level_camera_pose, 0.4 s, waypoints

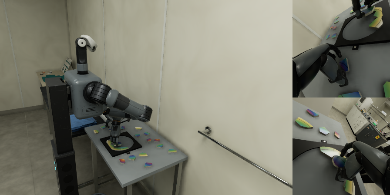R -184 819 1230, 0 100 -1, -8 -1 -100, 22, tips 16 20 108, 26 71 110, 6 45 63, -14 43 56. L -261 835 1479, 0 100 0, -96 0 27, 31, tips 17 -14 108, 27 -79 110, 6 -44 75, -13 -40 66. Base. Camera 854, 1 34 94, 100 -4 0
R454705557500600499492499400022t500500500i500500500m500500500r500500500 L435709620500600500404500527031t500500500i500500500m500500500r500500500 B500500500

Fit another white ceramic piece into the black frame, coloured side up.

R454706558500600500492500400007t504520493i498481491m500500501 Lt500501500i501499500
